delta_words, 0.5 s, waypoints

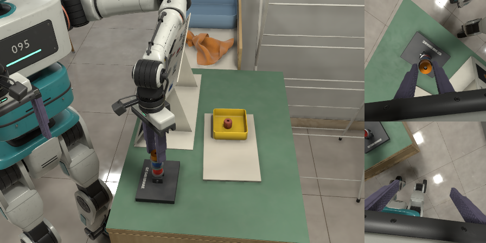R -377 614 612, 0 100 0, -66 0 -75, 128. L -89 766 741, 0 100 0, -62 0 78, 37. Base. Camera 892, -2 66 75, 100 2 0

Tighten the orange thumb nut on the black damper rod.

R right 0 L right 0 ccw 64 B500500500
